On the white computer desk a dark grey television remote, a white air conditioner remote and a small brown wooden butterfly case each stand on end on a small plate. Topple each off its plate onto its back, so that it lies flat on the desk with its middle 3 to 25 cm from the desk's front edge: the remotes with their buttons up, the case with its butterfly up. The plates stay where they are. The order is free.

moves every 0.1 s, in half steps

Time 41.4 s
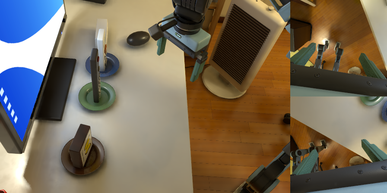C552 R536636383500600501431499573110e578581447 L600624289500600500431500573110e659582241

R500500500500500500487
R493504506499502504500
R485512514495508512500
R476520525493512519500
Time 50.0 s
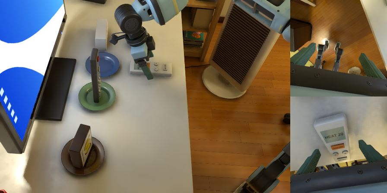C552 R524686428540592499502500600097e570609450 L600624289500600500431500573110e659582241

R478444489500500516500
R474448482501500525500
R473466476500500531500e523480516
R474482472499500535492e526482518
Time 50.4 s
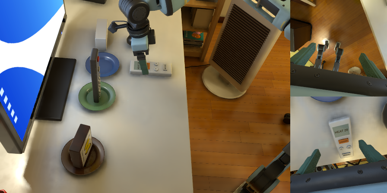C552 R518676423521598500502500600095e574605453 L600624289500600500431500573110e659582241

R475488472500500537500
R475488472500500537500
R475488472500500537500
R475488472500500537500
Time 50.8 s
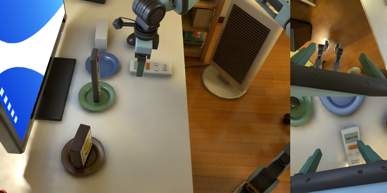C552 R513674417492600501502500600089e580600456 L600624289500600500431500573110e659582241

R477488471500500537500
R477486471500500537500
R477486471500500537500
R476486473500500537500
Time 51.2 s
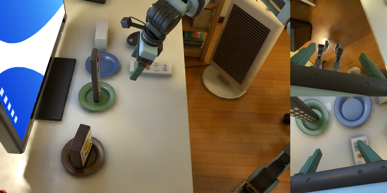C552 R507671411464593501503500600089e583597457 L600624289500600500431500573110e659582241

R476486473499500535500
R478486473499500535500
R480484472500500537500
R479482470500500537500
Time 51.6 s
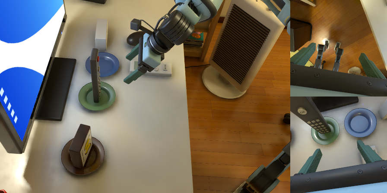C552 R502667405439579502503500600089e584597458 L600624289500600500431500573110e659582241

R477484471502500537500
R477484471502500537500
R479482470500500537500
R480480472500500537500
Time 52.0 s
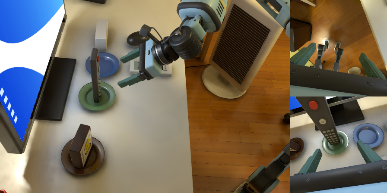C552 R498663399419559503503500600089e581601457 L600624289500600500431500573110e659582241

R480480472502500537500
R482482474501500535500
R486486479499500527500
R490490488498500517500
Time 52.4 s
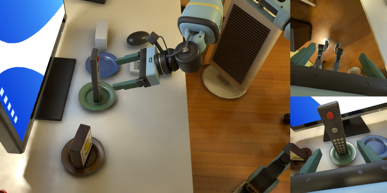C552 R494660394409541503503500600089e576606455 L600624289500600500431500573110e659582241

R496496495500500508500
hold
hold
hold
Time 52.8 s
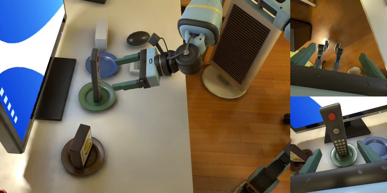C552 R494660393407537503503500600089e575607454 L600624289500600500431500573110e659582241

R476508503502500499485
R453518503500500500478
R442524501
R443522503500502500500
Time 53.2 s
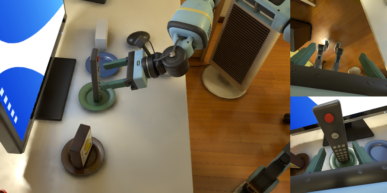C552 R484663394407537503504500600067e572610452 L600624289500600500431500573110e659582241

R457516502
R471512500
R485506500
hold
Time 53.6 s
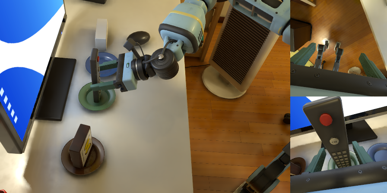C552 R478665394407537504504500600067e569613449 L600624289500600500431500573110e659582241

hold
R501500502500500500460
R501500502500500500460
R500500500500500500460
